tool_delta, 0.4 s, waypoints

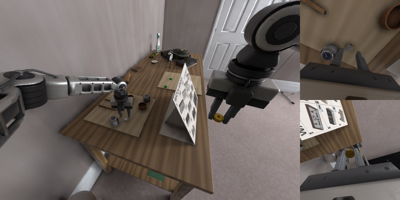R 194 229 200, 0 100 0, 90 0 -44, 26. L -147 472 425, 0 100 0, 100 0 -4, 38. Base. Head 6 40. Camera 1315, 0 64 77, 100 0 0

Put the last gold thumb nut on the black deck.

R500500500500500500474 L501498540500500499500 B500500500
